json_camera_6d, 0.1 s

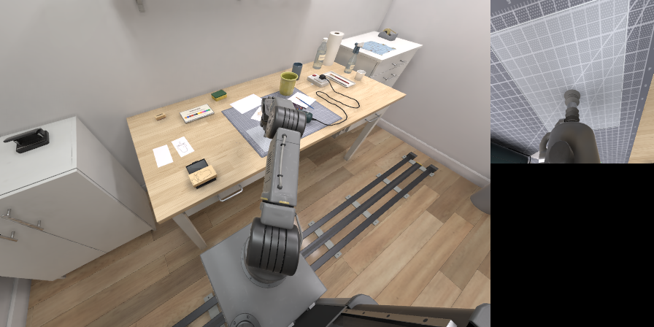R 116 -156 984, 0 62 79, -85 41 -32, 0. Base. Camera 1440, 0 -62 -79
{"arm": {"position": [0.116, -0.156, 0.984], "rotation": [0.524, 0.670, -0.526, -0.852, 0.413, -0.323], "gripper": 0.000}, "base": [0.000, 0.000, 0.000]}

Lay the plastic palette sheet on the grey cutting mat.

{"arm": {"position": [0.116, -0.155, 0.984], "rotation": [0.524, 0.669, -0.526, -0.852, 0.412, -0.324], "gripper": 0.040}, "base": [0.000, 0.000, 0.000]}
